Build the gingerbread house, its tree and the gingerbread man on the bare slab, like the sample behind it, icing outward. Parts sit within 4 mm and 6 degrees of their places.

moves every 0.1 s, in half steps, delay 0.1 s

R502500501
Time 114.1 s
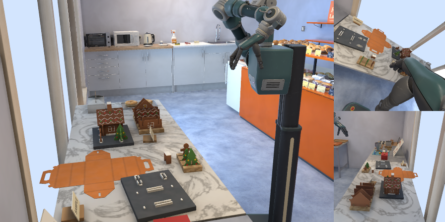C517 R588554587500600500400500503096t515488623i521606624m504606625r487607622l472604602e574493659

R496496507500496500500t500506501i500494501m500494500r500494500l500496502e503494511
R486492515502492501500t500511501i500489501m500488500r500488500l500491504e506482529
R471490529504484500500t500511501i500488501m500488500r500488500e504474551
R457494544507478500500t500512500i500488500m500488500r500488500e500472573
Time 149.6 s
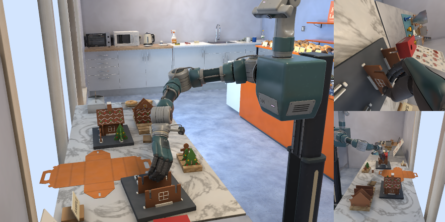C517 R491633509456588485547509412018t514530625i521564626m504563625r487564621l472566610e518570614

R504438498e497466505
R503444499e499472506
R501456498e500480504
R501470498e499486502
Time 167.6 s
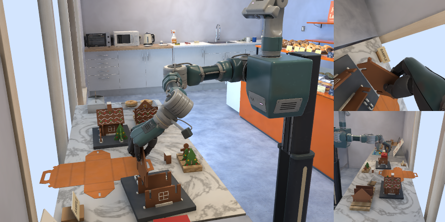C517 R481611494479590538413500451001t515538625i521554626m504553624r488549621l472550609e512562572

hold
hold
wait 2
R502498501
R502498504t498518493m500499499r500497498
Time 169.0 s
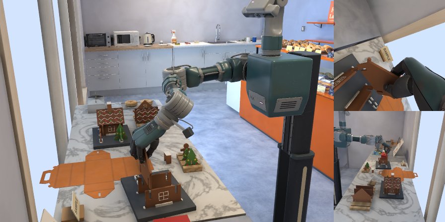C517 R484613495483592535413503450001t515538625i521554626m504553624r487549621l472550609e511563574

hold
hold
hold
R503504502498502499500
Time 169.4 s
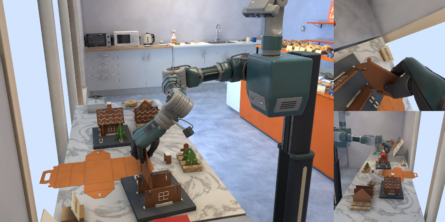C517 R484613495483592535413503450001t515538625i521554626m504553624r487549621l472550609e511563575

R503512502496502500500
R503516502
R502518501
R503520499t499518493m500499500r501498499
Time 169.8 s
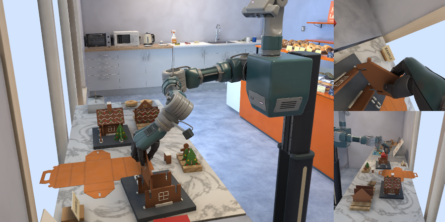C517 R484615495484593534413502451001t515538625i521554626m504553624r487549621l472550609e511565576

R503526499
R503528499
R503526499
R503516499
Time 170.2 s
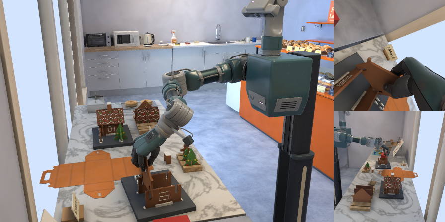C517 R484621495484593534413502451001t515538624i521554626m504554625r487550621l472550609e511568575

hold
hold
hold
R503500499501500503500
R504504498502500504500
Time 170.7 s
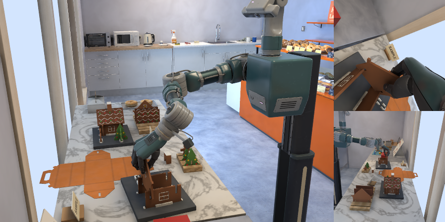C517 R484623495483593534413502451001t515538624i521554626m504554625r487550621l472550609e512569575

R504506498502500504500e504518493
R503508499e504524498
R503508499e503518499
R502506501
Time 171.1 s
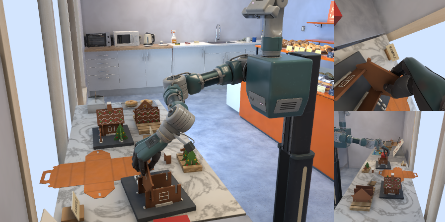C517 R484624495482592535413501451001t515538624i521554626m504554625r487550621l472550609e512573574

hold
R503502499
hold
hold
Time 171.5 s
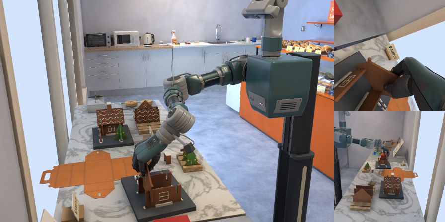C517 R484625495482592535413501451001t515538624i521554626m504554625r487550621l472550609e512573575

R504514500
R504526500
R502534501
R503530499
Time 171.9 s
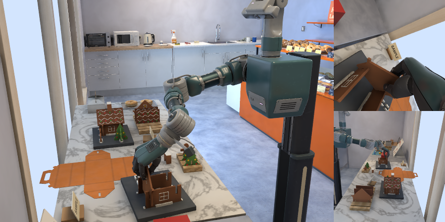C517 R484630495482592535413501451001t515538624i521554626m504553625r487550621l472550609e513576574

R504520500
hold
R503500499500498500500
hold
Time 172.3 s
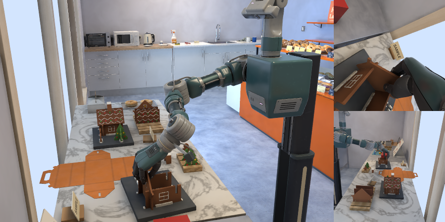C517 R484632495482592535413501451001t515538624i521555626m504554625r487550621l472550609e513577574

hold
Rt499513495i500490496r500499499
Rt500504499i500496499m500499500r500499500
Rt500499500i500501500m500501500r500501500l500501500
Rt500499500i499501500m500502500r500501500l500502500
Rt500498500i499502500m500503500r500502500l500503500
Rt500498500i500502500m500503500r500503500l500503500
Rt500495499i500507499m500506500r500508500l499507500
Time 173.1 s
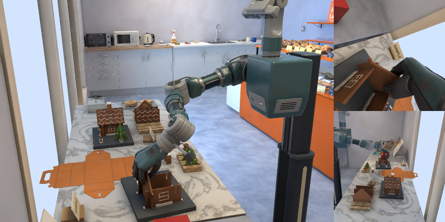C517 R484632495481592535413501451005t515536625i520557627m503555625r487552621l472552609e513577574

Rt500494500i500508499m500507501r500508500l500511500
Rt500496500i500506499r500509500l500509500
Ri500502499l500508500
Rl500504500
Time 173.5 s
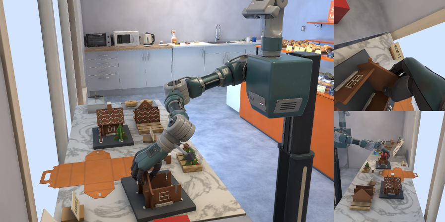C517 R484632495481592535413501451018t515531624i520564626m503562625r487560621l472562609e513577574

hold
hold
hold
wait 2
R502484501
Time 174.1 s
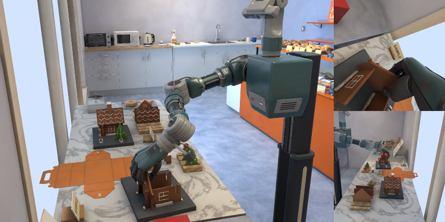C517 R484632495481592535413501451019t515530625i520564625m503563626r487564621l472566609e513577574

R502466501
R503442499
R503430502500502500500e492460502
R500428523498506499500
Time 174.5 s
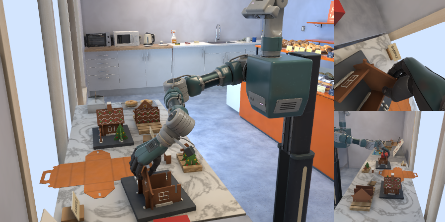C517 R484626495481592535413501451019t515530625i520564625m503563626r487564621l472566609e513574575

R497438552495512497500
R492458582491518495500
R490478601490524497500
R489490610490526497500e487504598
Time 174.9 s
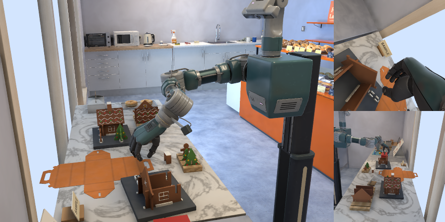C517 R483613505486593532409501458019t515530625i520564625m503563626r487564621l472566609e509568584

R490492609490526497500e494504599
R491492607489526495500e501506599
R491496607488526497500e508510598
R491496607489524498500e514508600
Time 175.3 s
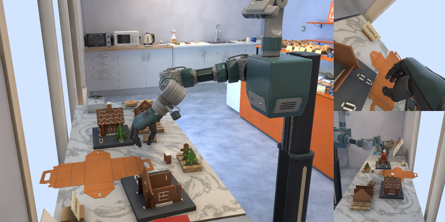C517 R481611528494596526403500476019t515530625i520564625m503563626r487564621l472566609e508570606

R491496607489524498500e520502601
R491496607489526498500
R491496607491526499500
R491496607490524501500
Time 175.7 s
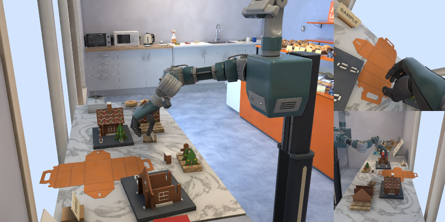C517 R479611554500599517400500497019t515530625i520564625m503563626r487564621l472566609e514571633

R491496607489524503500
R493496608489526503500
R493498608490526501500e558488589
R491498607490524501500
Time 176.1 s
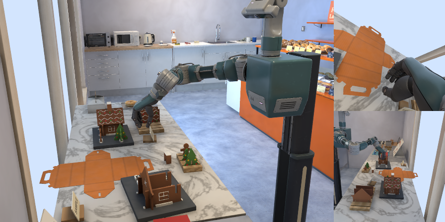C517 R477610578500600508401499515019t515530625i520564625m503563626r487564621l472566609e526571653

R491496607489524503500
R493498608488526504500
R493498608490526505500
R494498606490526505500
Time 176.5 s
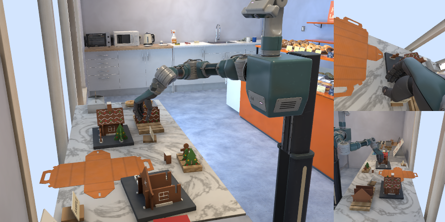C517 R474610601499600499406499533019t515530625i520564625m503563626r487564621l472566609e541568668

R492498605490524505500
R492498605490524505500
R493498608491526506500
R493498608491526506500
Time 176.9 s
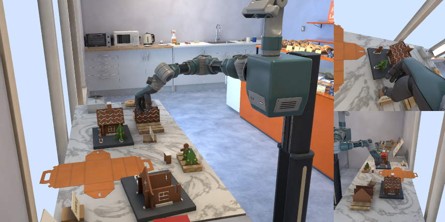C517 R472610621495600493412499548019t515530625i520564625m503563626r487564621l472566609e553564676

R494500606490526508500
R494498606492526509500
R494500606492524509500
R494498606492524509500
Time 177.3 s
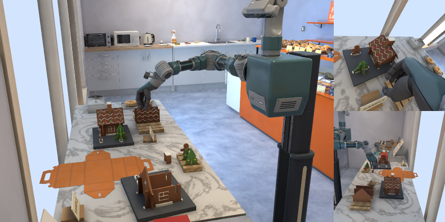C517 R470610647487598487425499566019t515530625i520564625m503563626r487564621l472566609e568558682

R494500606492526509500
R495500605494526510500
R495502605494524510500
R494500606494524510500e517496506
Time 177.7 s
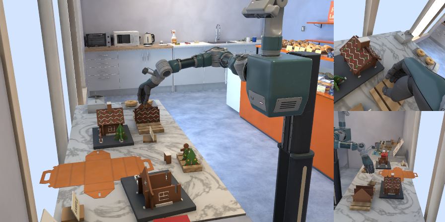C517 R468610667479596484436499577019t515530625i520564625m503563626r487564621l472566609e574555684

R494500606495526511500e512500503
R495500605495526511500e507504504
R496502603495526511500
R495502600497524512500
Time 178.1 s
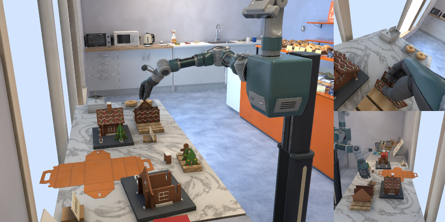C517 R466611691469594485452498588019t515530625i520564625m503563626r487564621l472566609e577554684

R496504596498522511500
R495504581498520508500
R496506565498518508500
R500506547500512507500
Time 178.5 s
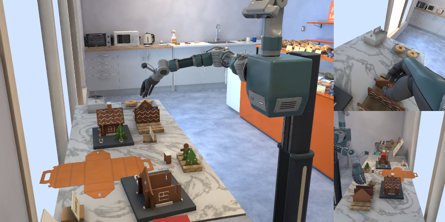C517 R464612713459591488468498595019t515530625i520564625m503563626r487564621l472566609e574556684

R503506530502508504500
R502502513501504503500
hold
hold
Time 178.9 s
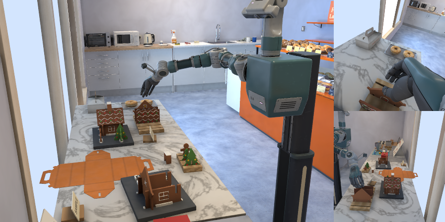C517 R463614719456589490473497596019t515530625i520564625m503563626r487564621l472566609e574556684

hold
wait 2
R503498495
hold
hold
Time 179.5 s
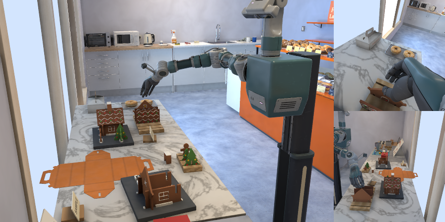C517 R463614719456589490473497596019t515530625i520564625m503563626r487564621l472566609e574556684

hold
R504510498
R505524496
R505538496497498501500
R504544498
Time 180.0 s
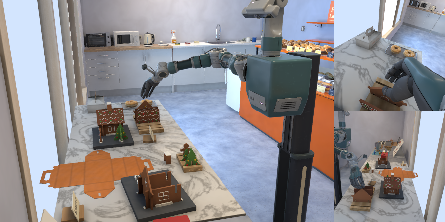C517 R464617719456589490473498596019t515530625i520564625m503563626r487564621l472566609e573557683

R504544498
R502544497
R502544497
R502542497
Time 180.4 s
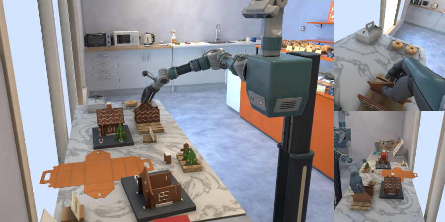C517 R464626718456589489473499596019t515530625i520564625m503563626r487564621l472566609e571558683

R504534498
R504526498
R504512498
hold
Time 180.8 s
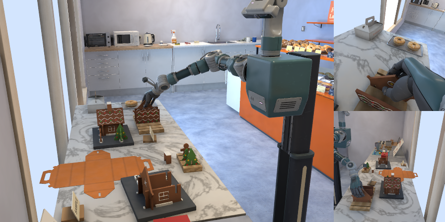C517 R464634718456589489473499596019t515530625i520564625m503563626r487564621l472566609e568560682

hold
Rt500504500i501499501m501496500r500498501l500497500
Rt500506500i501496501m501494500r500496501l500495500
Rt500506500i500496500r500496500
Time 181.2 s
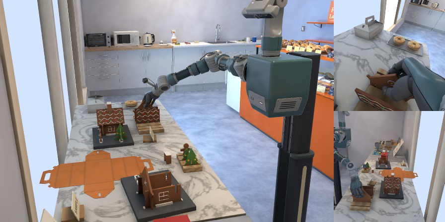C517 R464635718456589489473499596016t515532625i521564626m504561626r487563622l472564609e568560682

Rt500505500i500493500m500494500r500494500l500495500
Rt500505500i500493500m500494500r500494500l500495500
Rt500505500i500494500m500494500r500495500l500495500
Rt500500499i500493499m500499499r500494500l501495500
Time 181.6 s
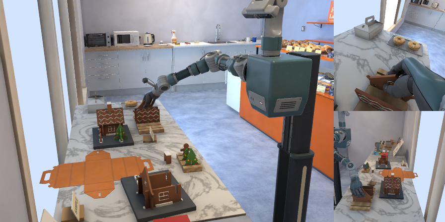C517 R464635718456589489473499596004t515537625i521556626m504555626r487556622l472558609e568560682

Rt501508497i500496498m500498498r500494500l501494500
Rt502515494i499494497m500496497
Rt502521493i499493497m500495498r501497499
R502496497i499493497r501496498
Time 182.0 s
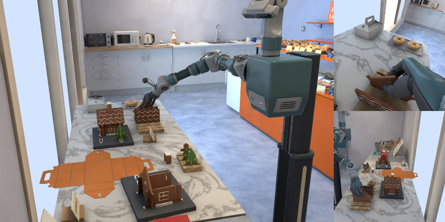C517 R464635718456589489473499596002t515538624i521554625m504554625r487552623l473551609e568560682

R502486497t502518493r501495498
R502476497m500495497
R504466498i500492497
R504464498
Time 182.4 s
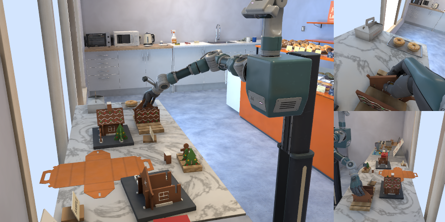C517 R464631718456589489473498596001t515538624i521555625m504554625r487552623l473551609e570559683

R502468497
R504474498t500516494i499490496
R504484498
hold
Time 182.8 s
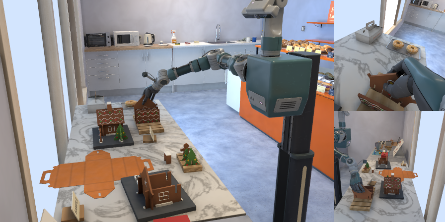C517 R464626718456589489473498596001t516539624i522556626m504553625r487550622l473551609e571558683

hold
hold
R502484497
R501466494
R505446484502496501500
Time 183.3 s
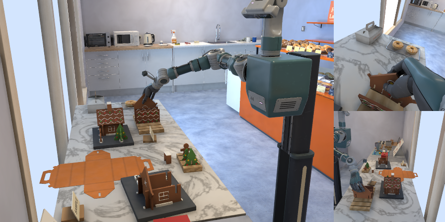C517 R463622718456589489473499596001t516539624i521556626m504553625r487550622l473551609e572557683

R506434471502494501500
R507424453500490500500
R508424432500484500500
R510434417500480500500t499516494m501496498
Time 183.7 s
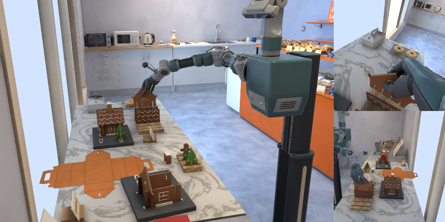C517 R465608709457589486465498594001t516539624i521556626m504553625r487550622l473551609e578553684

R511446408500478500500
R511458401500478500500e521498504
R513466398500476500500
R514470396502476501500
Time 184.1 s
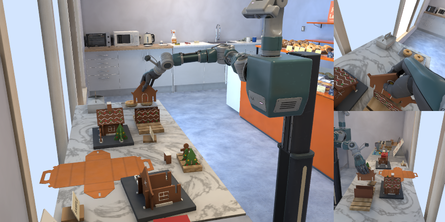C517 R467598688459589480451497587001t516539624i521556626m504553625r487550622l473551609e583552685

R514476396502476501500
R515482394500476500500
R515484394500474500500
R516488393500474500500t498516494m500496499r501496498
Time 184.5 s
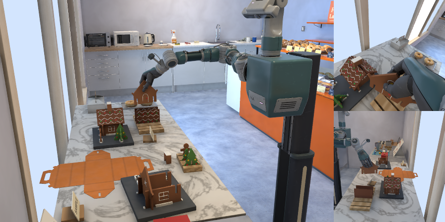C517 R469594669462589475438496578001t516539624i521556626m504553625r487550622l473551609e584551685

R516492393500476500500
R518492394499476502500
R518494394501474503500
R519496395502474501500
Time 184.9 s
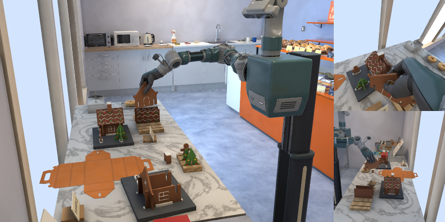C517 R473592643467589468423494564001t515539624i521556626m504553625r488550622l473551609e581552685

R519498392500474500500
R520500393500476500500
R520502393500476500500
R520504393499474502500
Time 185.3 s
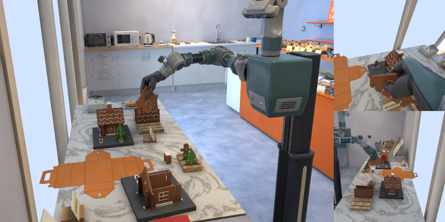C517 R476592623472589464414494551001t515539624i521556626m504553625r488550622l473551609e575554684

R522504394499474502500
R522504394502476501500
R522506394502476501500e440522480
R522508394499474502500e441518474
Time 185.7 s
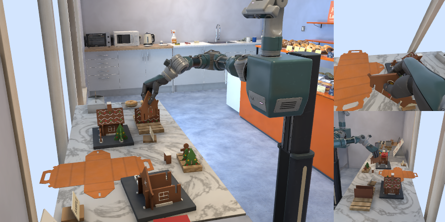C517 R481594600479589460406493534001t515539624i521556626m504553625r488550622l473551609e564559681

R524508395499474502500
R527510395499474502500
R526510396499476502500
R526510396500476500500
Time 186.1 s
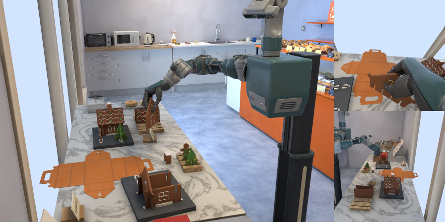C517 R486596575486589456401491514001t515539624i521556626m504553625r488550622l473551609e546566671

R526512396502476501500
R527514395501476503500e438526441
R528514396499476502500e441520439
R527514397499476502500
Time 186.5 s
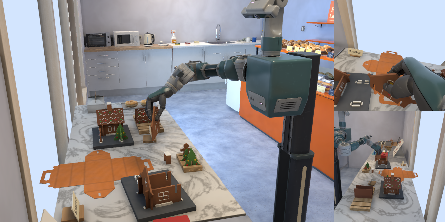C517 R491599553493589455401490496001t515539624i521556626m504553625r488550622l473551609e531572658

R527516397499474502500
R528516396499474502500
R530518397499476502500e459524421
R531518399499476502500e464518424
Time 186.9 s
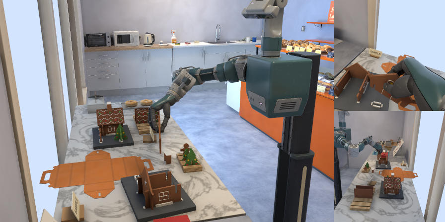C517 R496602534500589454403490479001t515539624i521556626m504553625r488550622l473551609e522576646

R531520399499476502500t497516494m500496498e468516422
R530520401499478502500
R528522407499478502500
R526522422499480502500
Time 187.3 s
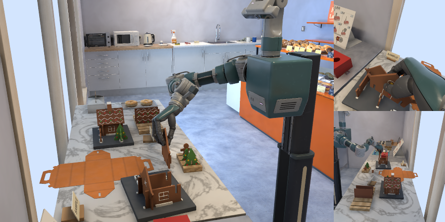C517 R503607510508589455409488461001t515539624i521556626m504553625r488550622l473551609e514582624

R521520438499486502500
R517516457499490502500e496508465
R512514472e497502477
R507506485500496500500e499500490
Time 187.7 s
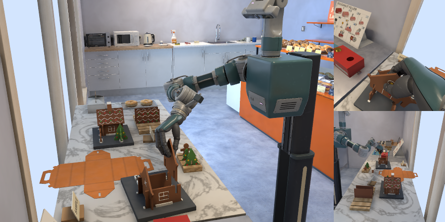C517 R506611500511589455412488454001t515539624i521556626m504553625r488550622l473551609e513584617

R503502495500498500500
hold
hold
hold
hold
